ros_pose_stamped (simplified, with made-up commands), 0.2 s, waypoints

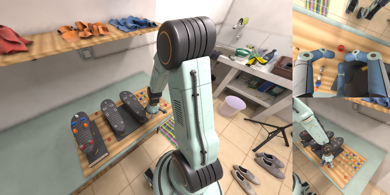R 326 -114 62, 0 0 -100, 17 99 0, 24, tips 0 -26 133, 15 9 129, -15 9 129. Base. Camera 35 163 714, 53 -40 -75, -60 -80 0
pose: {position: {x: 0.3258, y: -0.1137, z: 0.0621}, orientation: {x: -0.085, y: -0.996, z: -0.002, w: 0.001}}
gripper: {position: 0.0244}
thumb: {thumb_x: 0.0000, thumb_y: -0.0262, thumb_z: 0.1328}
index: {index_x: 0.0150, index_y: 0.0085, index_z: 0.1289}
middle: {middle_x: -0.0149, middle_y: 0.0085, middle_z: 0.1287}
base: {forward: 0.0000, left: 0.0000, turn_left: 0.000}

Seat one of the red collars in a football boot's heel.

pose: {position: {x: 0.3250, y: -0.1131, z: 0.0441}, orientation: {x: -0.085, y: -0.996, z: -0.001, w: -0.001}}
gripper: {position: 0.0348}
thumb: {thumb_x: 0.0000, thumb_y: -0.0253, thumb_z: 0.1331}
index: {index_x: 0.0214, index_y: 0.0127, index_z: 0.1330}
middle: {middle_x: -0.0215, middle_y: 0.0127, middle_z: 0.1330}
base: {forward: -0.0002, left: -0.0002, turn_left: 0.000}
